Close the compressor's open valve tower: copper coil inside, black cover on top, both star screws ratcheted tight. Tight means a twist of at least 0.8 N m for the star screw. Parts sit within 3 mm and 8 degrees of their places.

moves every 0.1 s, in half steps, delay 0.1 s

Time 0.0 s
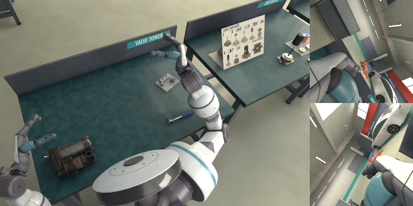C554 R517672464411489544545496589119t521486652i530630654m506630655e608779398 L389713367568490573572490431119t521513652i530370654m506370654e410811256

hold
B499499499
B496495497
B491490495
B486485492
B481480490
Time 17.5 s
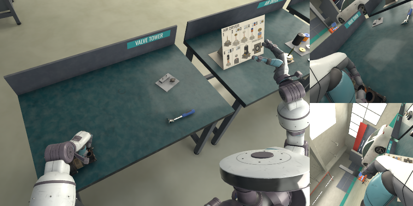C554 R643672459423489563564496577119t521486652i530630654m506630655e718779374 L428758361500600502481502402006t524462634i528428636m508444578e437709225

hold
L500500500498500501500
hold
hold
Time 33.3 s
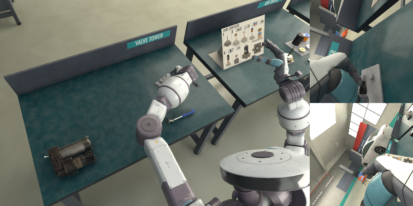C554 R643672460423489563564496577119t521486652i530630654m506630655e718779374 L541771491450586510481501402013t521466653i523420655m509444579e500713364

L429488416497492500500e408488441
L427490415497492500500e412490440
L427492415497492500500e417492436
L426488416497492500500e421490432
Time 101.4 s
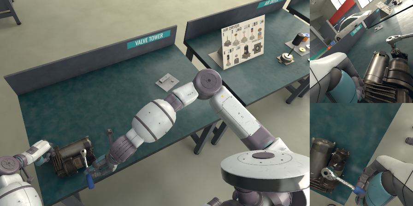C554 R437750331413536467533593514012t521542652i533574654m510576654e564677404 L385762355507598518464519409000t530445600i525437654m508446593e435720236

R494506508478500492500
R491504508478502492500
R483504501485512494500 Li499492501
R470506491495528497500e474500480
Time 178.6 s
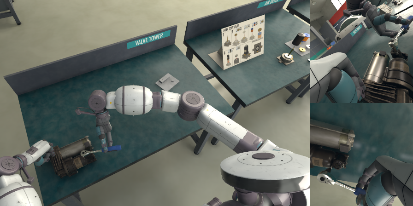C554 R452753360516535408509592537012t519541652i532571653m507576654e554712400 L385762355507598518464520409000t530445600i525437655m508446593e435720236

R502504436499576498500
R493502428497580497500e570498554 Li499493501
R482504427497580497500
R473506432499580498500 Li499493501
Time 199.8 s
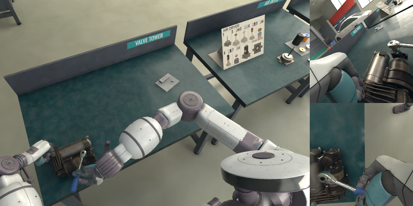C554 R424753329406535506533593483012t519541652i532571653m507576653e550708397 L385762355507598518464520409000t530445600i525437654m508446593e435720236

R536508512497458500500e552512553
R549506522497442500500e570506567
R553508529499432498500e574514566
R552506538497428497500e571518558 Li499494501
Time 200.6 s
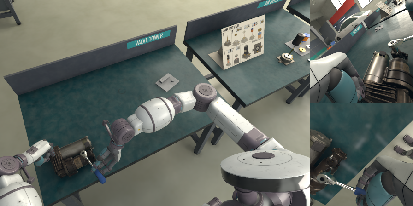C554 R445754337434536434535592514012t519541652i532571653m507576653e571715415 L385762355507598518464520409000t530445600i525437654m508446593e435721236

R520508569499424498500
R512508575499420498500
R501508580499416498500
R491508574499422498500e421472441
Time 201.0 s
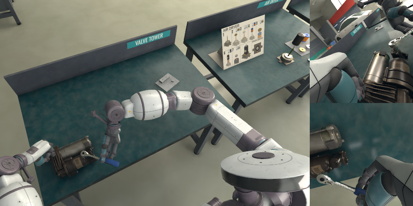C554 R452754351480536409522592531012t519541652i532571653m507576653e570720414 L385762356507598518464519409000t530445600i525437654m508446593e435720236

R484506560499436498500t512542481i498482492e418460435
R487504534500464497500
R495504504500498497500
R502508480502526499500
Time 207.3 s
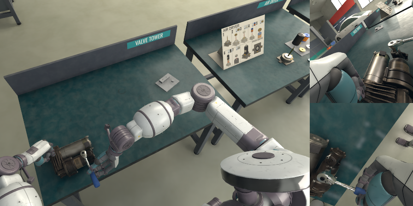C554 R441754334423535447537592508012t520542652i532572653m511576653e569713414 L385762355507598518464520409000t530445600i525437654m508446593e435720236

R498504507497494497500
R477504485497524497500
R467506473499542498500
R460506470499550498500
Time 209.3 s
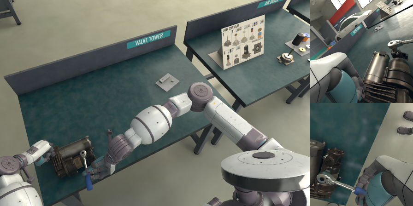C554 R435754331412534467537593498012t520542652i532572653m511576653e563706409 L385762355507598518464519409000t530445600i525437654m508446593e435720236

hold
Rt514542479
R493506504499500498500
R494508502504500505500
R496508501510500510500
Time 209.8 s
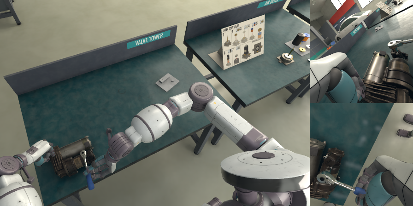C554 R436753331413535465537593499012t521542652i532572653m511576653e564707410 L385762355507598518464520409000t530445600i525437654m508446593e435720236

R498506501514500514500
R498504501517500514500
R497504500519500513500
R494504499522500511500e495468494 Li499494501
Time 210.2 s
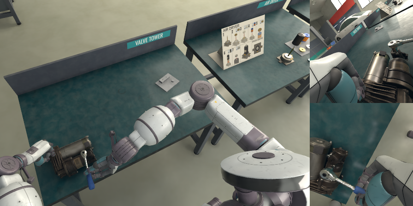C554 R437753331410529468528596509012t524542652i533573654m511575653e565705411 L385762355507598518464520409000t530445600i525437654m508446593e435720236

R496500498519500508500t509541480i497479491m497481491
R496500498517500504500
R494504499510500502500
R496506501t504541480i498477490m497484492
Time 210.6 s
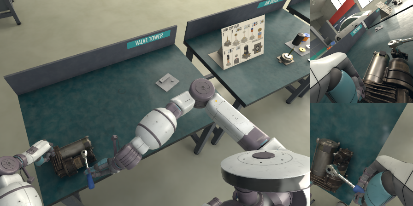C554 R437753331408527472521595523011t528542652i532575654m510572652e564699409 L385762356507598518464520409000t530445600i525437654m508446593e435720236

hold
hold
Rt503540480
hold
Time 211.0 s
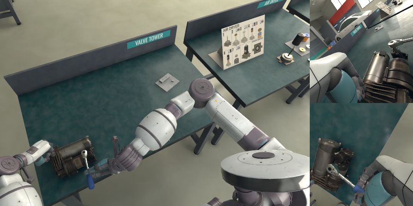C554 R437753330408527472520595525011t528543652i533575654m509572652e563699409 L385762356507598518464520409000t530445600i525437654m508446593e435720236

R493504501502502499500t502540481
R493504501506502501500
R496502501507500502500t501540480
R497500503507500502500
R497500503506500501500
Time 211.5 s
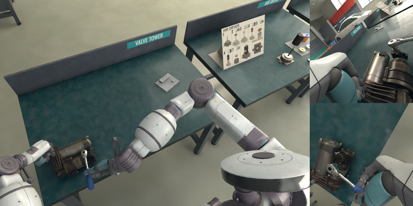C554 R437753330407527473520594528011t528543652i533575654m509572652e563698408 L385762355507598518464520409000t530445600i525437654m508446593e435720236

R494502502503500500500t500540481
hold
hold
hold
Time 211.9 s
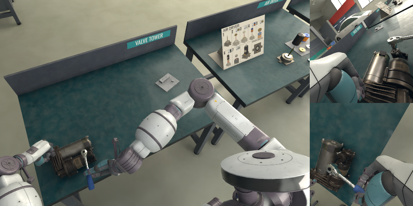C554 R437752330407527474519594530011t527543652i533575654m509573652e562697408 L385762356507598518464520409000t530445600i525437654m508446593e435720236

R494498505497502497500t499540480m499484492
R494492505495504497500
R494488505493504495500
R492488506493504495500t498540480
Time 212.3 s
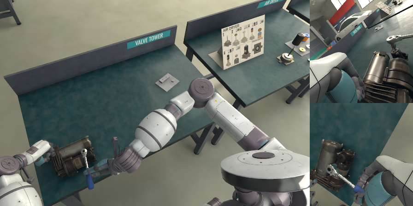C554 R437751330407527475520594528011t527543652i533575654m510573653e562696408 L385762356507598518464520409000t530445600i525437654m508446593e435720236

R495488509493504495500
R497488513492504496500
R501494517
R502498522497502497500t498540481m498484492
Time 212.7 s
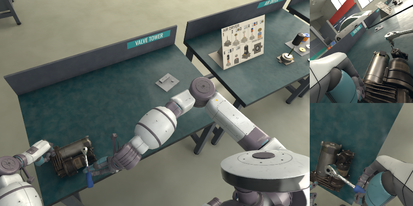C554 R437747332407529476524595522011t526543652i533575654m510574653e563696409 L385762356507598518464520409000t530445600i525437654m508446593e435720236

R505502522
R506504521500500500500e519492513
R508506522
R506504521
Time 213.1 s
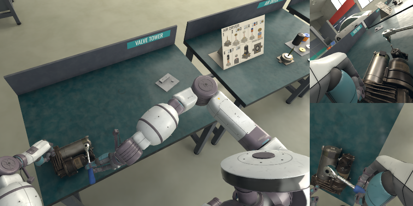C554 R439746336407529477525595521011t525543652i533575654m510574653e567695411 L385762356507598518464520409000t530445600i525437654m508446593e435720236

R501506514t498539481i497478491
hold
hold
hold
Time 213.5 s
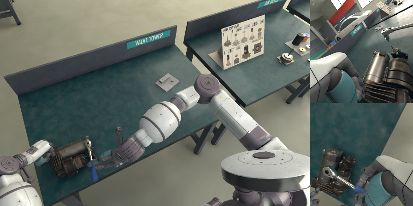C554 R441746338407529477524595521011t524543652i533575654m510575653e569695413 L385762356507598518464520409000t530445600i525437654m508446593e435720236

R494506502499500498500
R493504504496500495500
R493506504496500495500
R494506502496500495500t498539481m498482492
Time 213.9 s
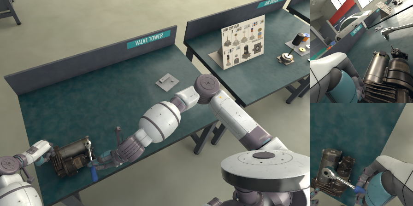C554 R441747338408530476526595519011t524543652i534574654m510575653e569695413 L385762356507598518464520409000t530445600i525437654m508446593e435720236

R494506502496500495500
R495504504495500497500
R493504504495500497500
R493506504
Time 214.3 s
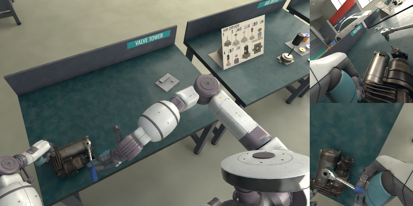C554 R441747338408532475528594517011t523543652i534574654m510576654e569696413 L385762355507598518464520409000t530445600i525437654m508446593e435720236

R494504502497500497500 Li499493501
hold
hold
hold
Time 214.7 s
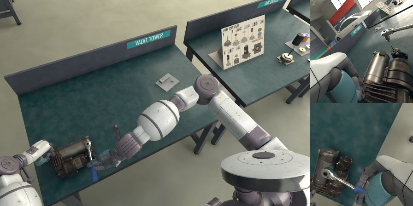C554 R440747338409533475530594514011t523543652i534574654m510576654e569696413 L385762355507598518464520409000t530445600i525437654m508446593e435720236

R494508502
R495506504497500500500
R495506504496500498500t498539481
R494506505496500498500
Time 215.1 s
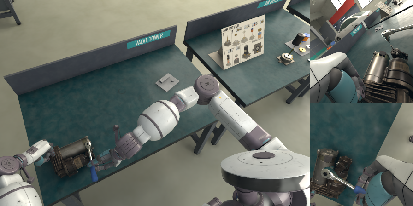C554 R441747338409532474530595513011t523543652i534574654m510576654e569697413 L385762355507598518464520409000t530445600i525437654m508446593e435720236

R495508504496500498500
R493506504496502498500
R494506502496502498500
R494506502496500498500
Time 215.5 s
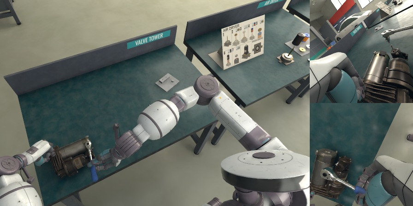C554 R440747339409532474531595510011t522543652i534574654m510576654e569698414 L385762355507598518464520409000t530445600i525437654m508446593e435720236

hold
hold
hold
R494504502499502498500
R494504502496502498500
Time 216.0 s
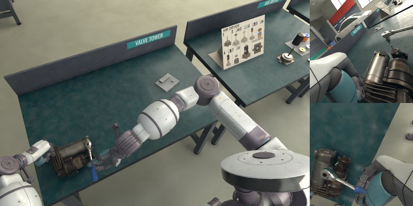C554 R440747338409533473531595509011t522543652i534574654m510576654e570699414 L385762355507598518464520409000t530445600i525437654m508446593e435720236

R494504502496502498500
R494504505496502498500
Rt498538482i497479491m498480491
R494504502
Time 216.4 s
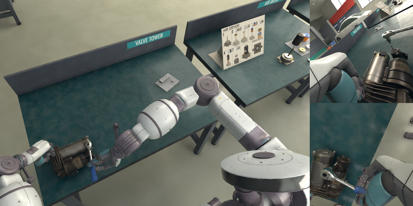C554 R440747339409533474532594506011t522543652i534574654m510576654e570700414 L385762355507598518464520409000t530445600i525437654m508446593e435720236

hold
Ri496481492
hold
R497506503499498498500 Li500494501
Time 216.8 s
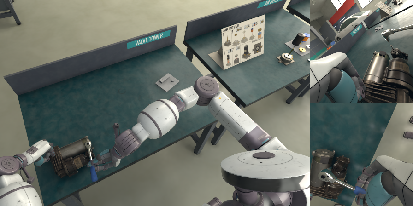C554 R440747338409533474532594505011t521543652i535573654m511576654e570700414 L385762355507598518464520409000t530445600i525437654m508446593e435720236

R497504503496498498500
R495504504494500499500
R494504505496500498500 Li499494501
R494506502 Li499494501
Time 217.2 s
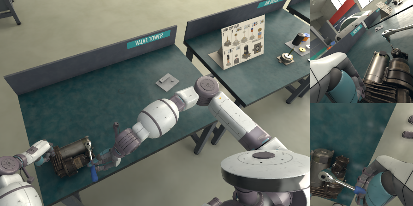C554 R441747338409532473533594503011t521543652i535573654m511576654e570701414 L385762356507598518464520409000t530445600i526437654m508446593e435720236

Li499494501
Li499494501
Li499494501
R495506504 Li499494501
R497510505494500499500t500539481 Li499494501
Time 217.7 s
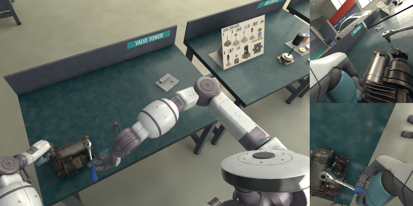C554 R441747338410533472533594503011t521543652i535573654m511576654e570701414 L385762356507598518464520409000t530445600i525437654m508446593e435720236

R498514507490500498500 Li499494501
R496514508490500498500 Li499494501
R494512505 Li499494501
Li499494501
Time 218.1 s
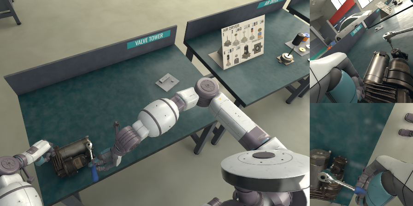C554 R441749339410532470534594497011t521543652i535573653m511577654e572704415 L385762356507598518464520409000t530445600i525437654m508446593e435720236

hold
Rt502538482m496478489 Li499494501
Li499494501
Li499494501
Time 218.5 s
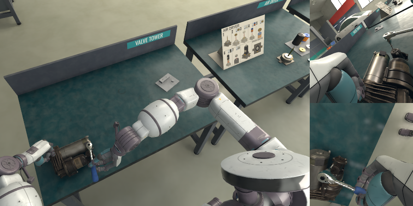C554 R441749339410532470534594497011t520543652i535572653m510577654e572705416 L385762356507598518464520409000t530445600i525437654m508446593e435720236

R496506501
R494508499
R494510499
R494510499
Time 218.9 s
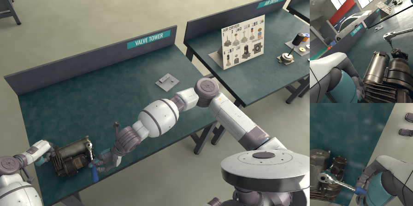C554 R441750339410532470534594498011t520543652i535572653m509577654e572705415 L385762356507598518464520409000t530445600i525438654m508446593e435720236

R494512499
R496512501
Rt504539482
hold
